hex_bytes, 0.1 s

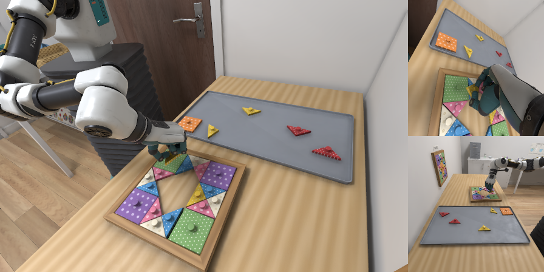R -125 369 360, 0 100 0, 80 0 60, 3, tips 18 33 106, 19 58 108, 6 43 69, -10 41 62, -21 40 56. Base. Camera 440, -7 65 76, 99 11 0

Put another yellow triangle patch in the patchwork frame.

7CF77C8257FD7FF729FCA800800800800800800800800800800800800800800800800800800
